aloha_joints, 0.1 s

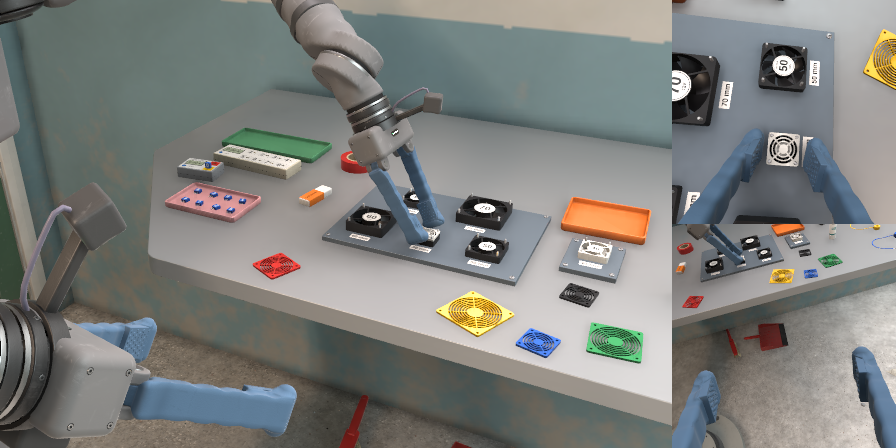R joints 37 65 -27 103 -92 79 -68, 546 -272 192, 31 75 -58, 93 -37 1, 124. L joints 101 53 -124 101 -123 45 32, 632 289 32, 48 -14 -86, -29 -96 0, 39. Camera 747 -659 537, -22 86 -47, 97 24 -1
[1.763, 0.920, -2.172, 1.763, -2.142, 0.790, 0.558, 0.31, 0.650, 1.127, -0.463, 1.806, -1.606, 1.373, -1.192, 1.00]

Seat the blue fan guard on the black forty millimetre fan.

[1.796, 0.924, -2.182, 1.775, -2.120, 0.804, 0.544, 0.35, 0.650, 1.127, -0.462, 1.807, -1.606, 1.373, -1.193, 1.00]
